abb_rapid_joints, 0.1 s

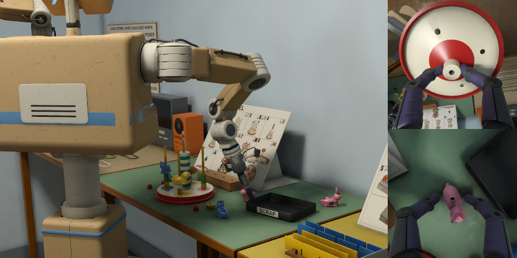R joints 83 37 -125 91 -63 -23 -54, 385 -404 799, 12 -32 -94, -94 -35 0, 41, tips 0 -29 146, 0 29 146. L joints 141 35 -129 103 -75 36 10, 383 317 1126, 0 0 -100, 76 66 0, 22, tips 0 18 146, 0 -20 146. Torso joints 551. Base. Camera -1337 -720 1356, 94 27 -18, 27 -96 -3
T_ROB_R: MoveAbsJ [83.5,37.2,-124.7,91.3,-62.6,-23.3,-54.0], vmax, fine, tool0;
T_ROB_R: g_MoveTo 41.3;
T_ROB_R: Set_thumb [0.0,-29.3,145.9];
T_ROB_R: Set_index [0.0,28.6,146.4];
T_ROB_L: MoveAbsJ [140.6,35.2,-129.5,103.1,-75.0,36.2,9.6], vmax, fine, tool0;
T_ROB_L: g_MoveTo 21.7;
T_ROB_L: Set_thumb [0.0,18.3,145.9];
T_ROB_L: Set_index [0.0,-19.9,146.0];
Set_torso [550.5];
Set_base [0.0,0.0,0.0];

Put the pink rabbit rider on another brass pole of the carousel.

T_ROB_R: MoveAbsJ [83.5,37.2,-124.7,91.4,-62.6,-23.3,-54.0], vmax, fine, tool0;
T_ROB_R: g_MoveTo 31.5;
T_ROB_R: Set_thumb [0.0,-24.3,145.9];
T_ROB_R: Set_index [0.0,23.6,146.4];
T_ROB_L: MoveAbsJ [140.7,35.2,-129.5,103.1,-75.0,36.3,9.6], vmax, fine, tool0;
T_ROB_L: g_MoveTo 6.8;
T_ROB_L: Set_thumb [0.0,-4.0,136.0];
T_ROB_L: Set_index [0.0,9.8,132.6];
